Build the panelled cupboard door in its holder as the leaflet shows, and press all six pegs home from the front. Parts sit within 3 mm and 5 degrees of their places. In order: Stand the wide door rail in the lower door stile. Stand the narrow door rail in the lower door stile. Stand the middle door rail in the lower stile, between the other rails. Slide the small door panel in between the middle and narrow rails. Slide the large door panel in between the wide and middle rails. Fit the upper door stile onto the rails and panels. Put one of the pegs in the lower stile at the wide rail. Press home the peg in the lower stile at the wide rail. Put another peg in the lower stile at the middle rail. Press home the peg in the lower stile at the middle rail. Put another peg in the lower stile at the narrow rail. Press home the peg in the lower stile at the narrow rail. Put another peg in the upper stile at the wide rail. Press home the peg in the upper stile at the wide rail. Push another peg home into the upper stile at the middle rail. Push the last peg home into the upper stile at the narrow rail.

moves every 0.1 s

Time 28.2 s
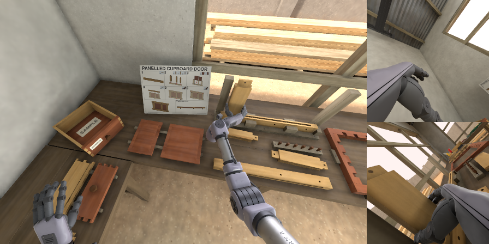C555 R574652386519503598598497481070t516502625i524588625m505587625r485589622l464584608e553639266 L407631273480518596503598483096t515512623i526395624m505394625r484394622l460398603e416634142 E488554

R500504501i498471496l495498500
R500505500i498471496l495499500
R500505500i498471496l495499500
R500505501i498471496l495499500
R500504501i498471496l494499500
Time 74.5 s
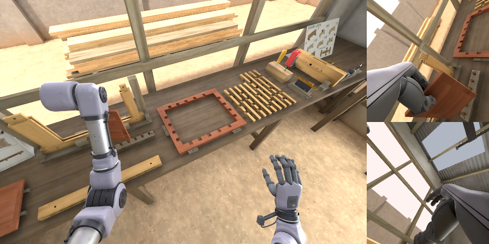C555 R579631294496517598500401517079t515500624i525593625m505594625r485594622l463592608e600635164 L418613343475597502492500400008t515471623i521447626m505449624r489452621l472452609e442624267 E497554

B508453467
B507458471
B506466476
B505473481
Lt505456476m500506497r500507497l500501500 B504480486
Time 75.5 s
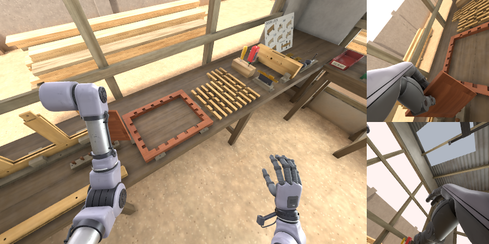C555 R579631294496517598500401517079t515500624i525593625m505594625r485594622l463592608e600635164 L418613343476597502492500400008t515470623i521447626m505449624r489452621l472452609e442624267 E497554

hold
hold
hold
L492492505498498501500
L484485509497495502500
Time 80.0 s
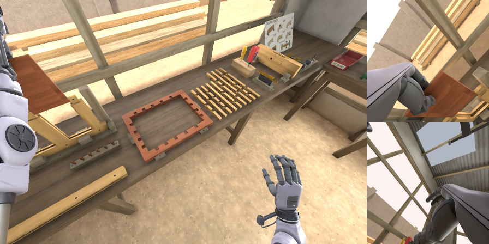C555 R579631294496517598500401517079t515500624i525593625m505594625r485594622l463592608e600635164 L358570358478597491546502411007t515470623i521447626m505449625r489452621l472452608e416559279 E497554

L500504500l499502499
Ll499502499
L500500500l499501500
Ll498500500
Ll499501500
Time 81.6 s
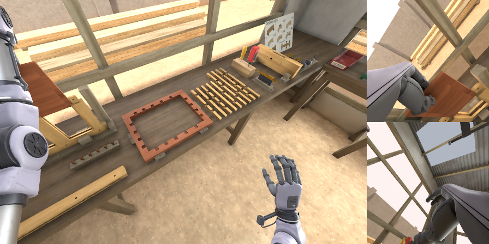C555 R579631294496517598500401517079t515500624i525593625m505594625r485594622l463592608e600635164 L359575357478597491546502411007t515471623i521448626m505449625r489452621l472452608e415566279 E497554

Ll498500500
Ll499501499
Ll498501500
Ll498500500
L500503501l498500500
L500512501l498501500
L500522500i497534479l499499501
L500529500
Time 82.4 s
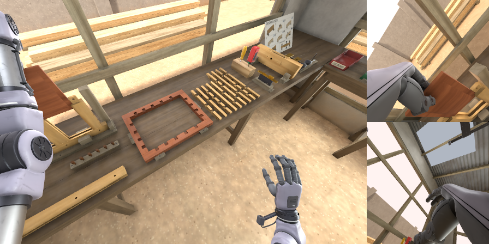C555 R579631294496517598500401517079t515500624i525593625m505594625r485594622l463592608e600635164 L359580358478597491546502411007t515471623i521448626m505449625r489452621l472452608e415572279 E497554

L500535500
L500538500l500501500
L500541500
L500540500
L500539500
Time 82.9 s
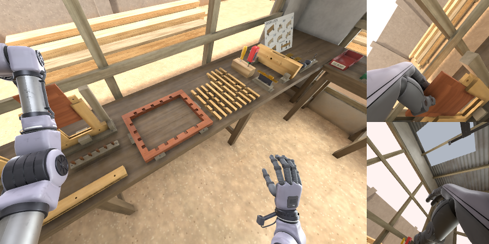C555 R579631294496517598500401517079t515500624i525593625m505594625r485594622l463592608e600635164 L359601358478597491546502411007t515471623i521448626m505449625r489452621l472452609e413590277 E497554

L499538500
L499534500
L500529500
L500524501
L500520501
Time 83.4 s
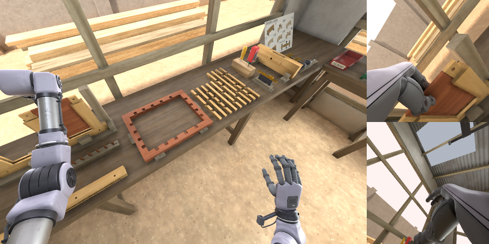C555 R579631294496517598500401517079t515500624i525593625m505594625r485594622l463592608e600635164 L359619358478597491546502411007t515471623i521448626m505449625r489452621l472452609e413601273 E497554

L500516500
L500511500
L500506500
L500502501
hold
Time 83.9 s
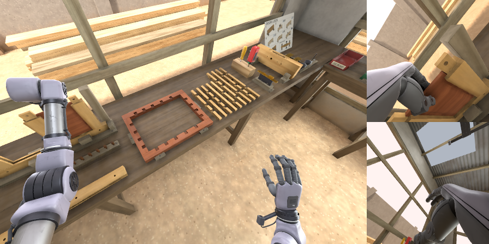C555 R579631294496517598500401517079t515500624i525593625m505594625r485594622l463592608e600635164 L359625358478597491547502412007t515471623i521448626m505449625r489452621l472452609e413604272 E497554

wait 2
L500501500t503476492i498519492m500502499r500503498
Lt500501500i500501500m500501500r500501500
Li500499500m500499500r500499500l500499500
L501501500500499500500
Lt500499499i500499500m500498500r500498500l500498500
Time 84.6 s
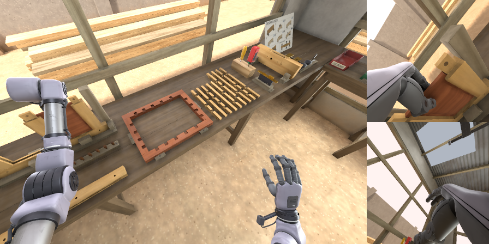C555 R579631294496517598500401517079t515500624i525593625m505594625r485594622l463592608e600635164 L359625358478597491547502412012t515474624i521448626m505448625r489451621l472451609e413604272 E497554

L500501500i500495501m500498500r500498500l500498500
Lt500502499i501492499m500494500r500495500l499495500
Lt501503500i502484499m500489500r499491500l498491500
Lt501506501i502481498m500487501r499487500l496482501
Lt500504501i501488499m500489501r499485501
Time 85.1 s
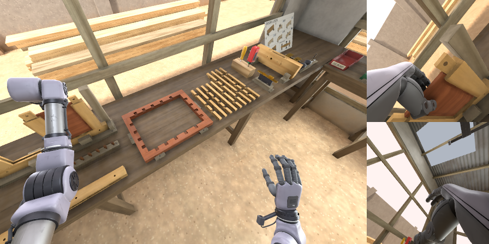C555 R579631294496517598500401517079t515500624i525593625m505594625r485594622l463592608e600635164 L359625358479597491547502412028t515478623i522434625m505437625r488442621l469440609e413604272 E497554

Lt500501501i500496500l498489500
Lt500498500
L500495500t500497500r500498500
L500485500t500497500i500501500
L500473500
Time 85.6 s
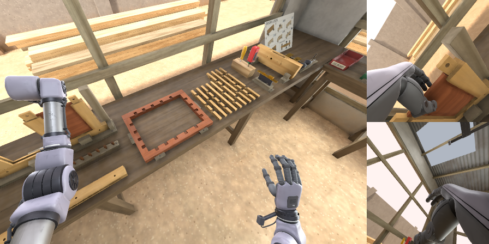C555 R579631294496517598500401517079t515500624i525593625m505594625r485594622l463592608e600635164 L359622358479597491547502412032t515477624i523430625m505431626r487431622l467430609e413603273 E497554

L500464500
L500458500t500499500
L500457500
L500460500
L500466500
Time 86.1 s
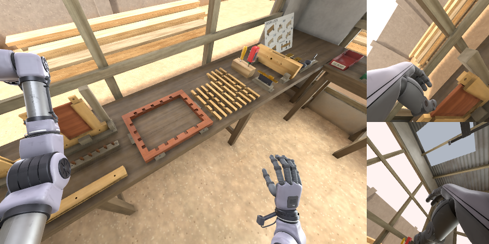C555 R579631294496517598500401517079t515500624i525593625m505594625r485594622l463592608e600635164 L359601358478597491547503412030t515476624i523430625m505431626r487431622l467429609e414590277 E497554

L500476500
L500489500
hold
hold
hold
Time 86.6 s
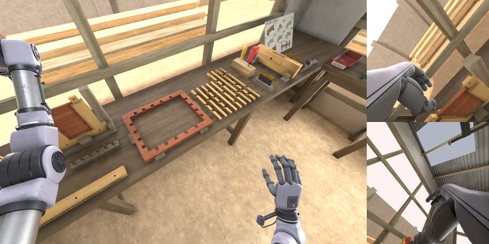C555 R579631294496517598500401517079t515500624i525593625m505594625r485594622l463592608e600635164 L359595358479597491547502412030t515476624i523430625m505431626r487431622l467429609e414585278 E497554

B500502502
B498509507
B496519514
B495529522
B493538530
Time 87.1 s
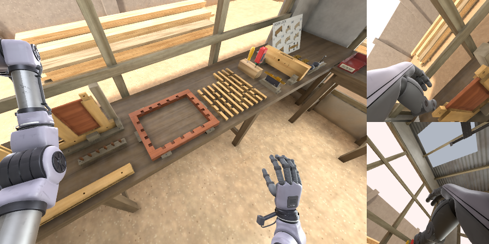C555 R579631294496517598499401517079t515500624i525593625m505594625r485594622l463592608e600635164 L359595358479597491547502412030t515476624i523430625m505431626r487431622l467429609e414585278 E497554

B491545536
B489553542
B488558545
B487562549
B486565552
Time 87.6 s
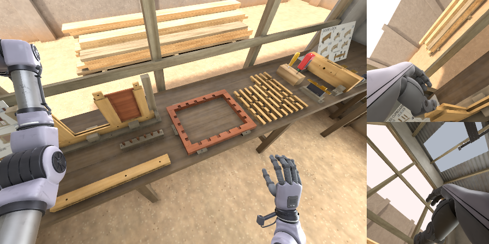C555 R579631294496517598500401517079t515500624i525593625m505594625r485594622l463592608e600635164 L359595358479597491547502412030t515476624i523430625m505431626r487431622l467429609e414585278 E497554

B485566553
B483567553
B483565551
B485562549
B487558547
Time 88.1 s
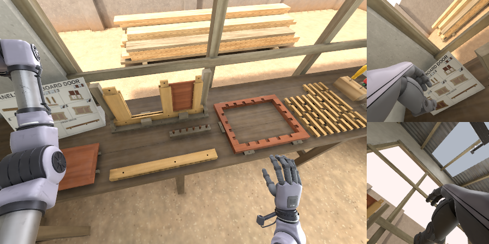C555 R579631294496517598500401517079t515500624i525593625m505594625r485594622l463592608e600635164 L359595358479597491547502412030t515476624i523430625m505431626r487431622l467429609e414585278 E497554

B489553543
B491546536
B493540531
B494531524
B496521517
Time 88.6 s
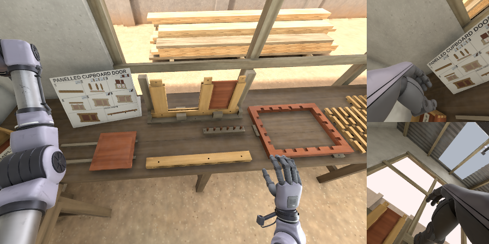C555 R579631294496517598500401517079t515500624i525593625m505594625r485594622l463592608e600635164 L358595358479597491547502412030t515476624i523430625m505431626r487431622l467429609e414585278 E497554

B498511509
hold
hold
hold
hold
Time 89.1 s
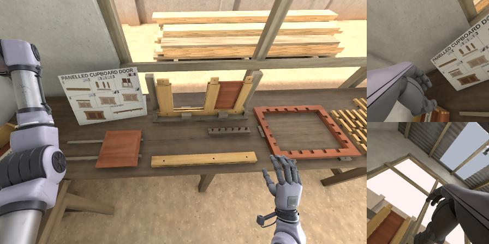C555 R579631294496517598500401517079t515500624i525593625m505594625r485594622l463592608e600635164 L359595358479597491547502412030t515476624i523430625m505431626r487431622l467429609e414585278 E497554

hold
hold
hold
L502511505503502504500
L505523509506505508500
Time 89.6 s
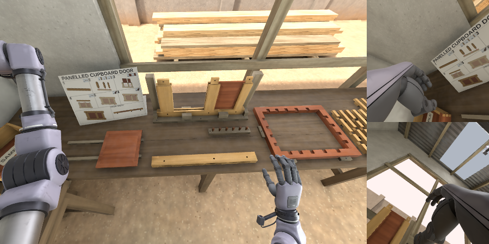C555 R579631294496517598500401517079t515500624i525593625m505594625r485594622l463592608e600635164 L359598359475597495545507411030t515476624i523430625m505431626r487431622l467429609e414588277 E497554

L510537510509508511500
L515545510512510514500
L521552506515513515500
L526554500517517515500
L532555491518519515500
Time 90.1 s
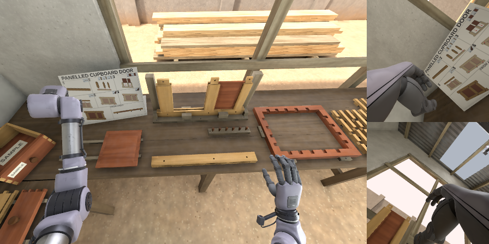C555 R579631294496517598500401517079t515500624i525593625m505594625r485594622l463592608e600635164 L369622363453584527517539410030t515476624i523430625m505431626r487431622l467429609e417622263 E497554

L535550484519519513500
L537545477518519509500
L539541472517519507500
L539538467516519504500
L538535464515518502500
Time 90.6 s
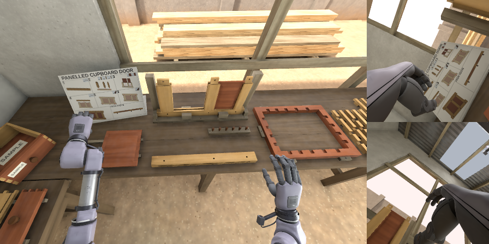C555 R579631294496517598500401517079t515500624i525593625m505594625r485594622l463592608e600635164 L389643350459562566482566427030t515476624i523430625m505431626r487431622l467429609e420648228 E497554

L537531461514517499500
L536528460514515496500
L534528457513514494500
L531527456512512492500
L527528453512509489500
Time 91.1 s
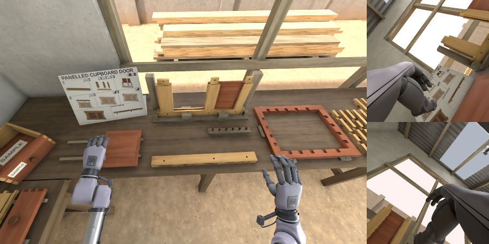C555 R579631294496517598500401517079t515500624i525593625m505594625r485594622l463592608e600635164 L408657329482546587473583451030t515476624i523430625m505431626r487431622l467429609e423655199 E497554

L523529453511507487500
L518530459508504487500
L512530466505502487500
L507529475502500489500
L504528482500498490500
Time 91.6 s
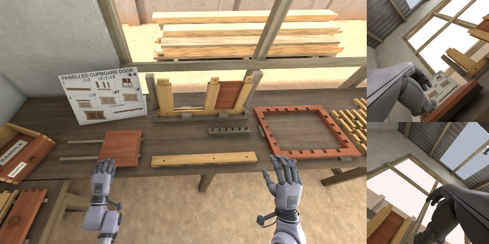C555 R579631294496517598500401517079t515500624i525593625m505594625r485594622l463592608e600635164 L416672310495539592491592461030t515476624i523430625m505431626r487431622l467429609e431655182 E497554

L503524490501497491500
L502518495502497491500
L501510499
hold
L500500500500500500500
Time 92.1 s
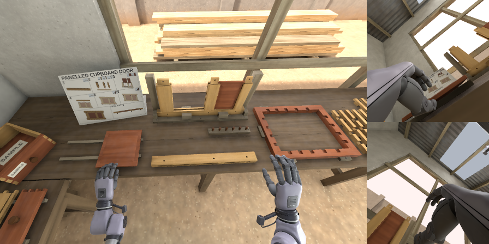C555 R579631294496517598500401517079t515500624i525593625m505594625r485594622l463592608e600635164 L417679308496538593501593462030t515476624i523430625m505431626r487431622l467429609e435656182 E497554

L500500500
hold
L499500501
L498500508
L497501515500501499500
L498500519
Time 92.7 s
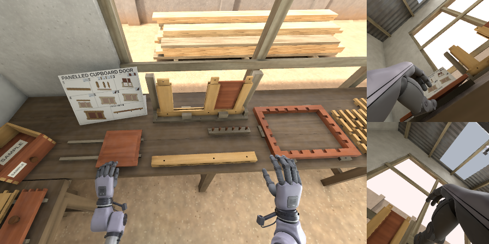C555 R579631294496517598500401517079t515500624i525593625m505594625r485594622l463592608e600635164 L416679311497537593502593463030t515476624i523430625m505431626r487431622l467429609e435656185 E497554

L498501520
L499501518
L500500514t500498500
L500500508t500498500
Lt500497500
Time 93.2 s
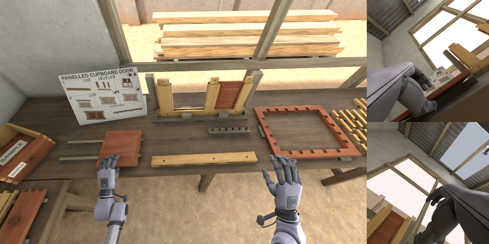C555 R579631294496517598500401517079t515500624i525593625m505594625r485594622l463592608e600635164 L416679319497538593502593463033t515478625i523430625m505431626r487431622l467429609e435657193 E497554

Lt500496500
hold
Lt500497500i500501501m500502500r500502500l500502500
Lt500499499i500504500m500506499r500505500l501505500
Li500505500m500506500r500505500
Li499506500m500505500r500505500l501504500
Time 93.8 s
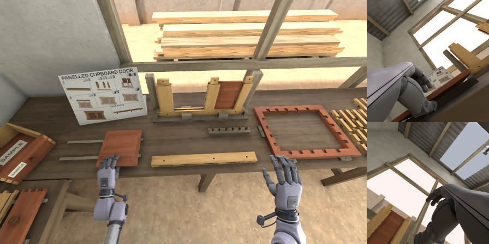C555 R579631294496517598500401517079t515500624i525593625m505594625r485594622l463592608e600635164 L416679319497537593502593463028t515478624i522434625m505436625r488435622l468434609e435657193 E497554

Lt500499500i500505500m500505500r500505500l501504500
Lt500499500i499506500m500505500r500505500l501504500
Li499506500m500505500r500506500l501504500
Li499506500m500505500r500506500l501504500
Li499506500m500505500r501506500l501504500
